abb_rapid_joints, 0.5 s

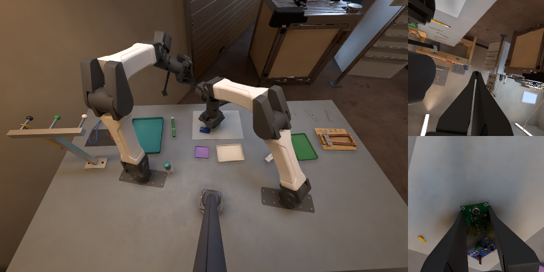R joints 48 46 65 70 88 -94, 396 19 14, -3 2 -100, -62 -79 0, 34. L joints 4 15 89 40 40 -41, 485 154 173, 32 -80 -52, 91 41 -8, 4. Camera -91 11 631, 53 8 -84, 15 -99 0
T_ROB_R: MoveAbsJ [48.2,45.8,64.6,69.8,88.0,-93.8], vmax, fine, tool0;
T_ROB_R: g_MoveTo 33.7;
T_ROB_L: MoveAbsJ [4.5,14.9,89.2,39.5,39.8,-41.0], vmax, fine, tool0;
T_ROB_L: g_MoveTo 4.2;

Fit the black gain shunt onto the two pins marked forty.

T_ROB_R: MoveAbsJ [44.9,43.8,61.1,72.4,77.2,-86.0], vmax, fine, tool0;
T_ROB_R: g_MoveTo 23.7;
T_ROB_L: MoveAbsJ [4.5,14.9,89.2,39.5,39.8,-41.1], vmax, fine, tool0;
T_ROB_L: g_MoveTo 0.0;
